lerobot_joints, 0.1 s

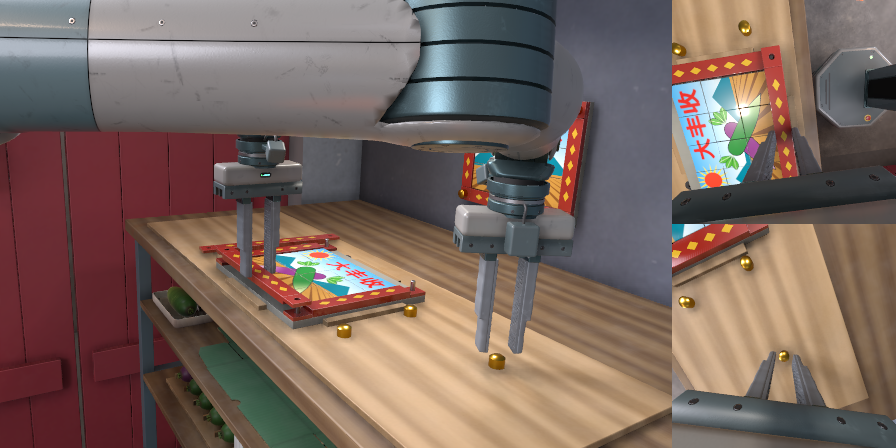R joints 94 40 -103 84 -86 79 -20, 688 -286 44, 0 0 -100, 89 -45 0, 30. L joints 100 24 -107 117 91 -74 6, 498 58 54, 0 0 -100, -100 -7 0, 29. Torso joints 634. Base. Camera 190 -777 350, 46 86 -24, 89 -46 4
{"right_j1.pos": 93.7, "right_j2.pos": 39.8, "right_j3.pos": -103.2, "right_j4.pos": 83.8, "right_j5.pos": -86.1, "right_j6.pos": 79.3, "right_j7.pos": -20.0, "right_grip.pos": 24, "left_j1.pos": 99.5, "left_j2.pos": 23.9, "left_j3.pos": -107.4, "left_j4.pos": 117.4, "left_j5.pos": 91.2, "left_j6.pos": -73.9, "left_j7.pos": 6.4, "left_grip.pos": 23, "t1.pos": 634.4, "forward.pos": 0.0, "left.pos": 0.0, "turn_left.pos": 0.0}

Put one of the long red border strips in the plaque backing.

{"right_j1.pos": 93.7, "right_j2.pos": 39.8, "right_j3.pos": -103.2, "right_j4.pos": 83.8, "right_j5.pos": -86.1, "right_j6.pos": 79.3, "right_j7.pos": -20.0, "right_grip.pos": 24, "left_j1.pos": 99.1, "left_j2.pos": 23.7, "left_j3.pos": -107.6, "left_j4.pos": 117.4, "left_j5.pos": 90.7, "left_j6.pos": -73.8, "left_j7.pos": 6.4, "left_grip.pos": 0, "t1.pos": 634.4, "forward.pos": 0.0, "left.pos": 0.0, "turn_left.pos": 0.0}
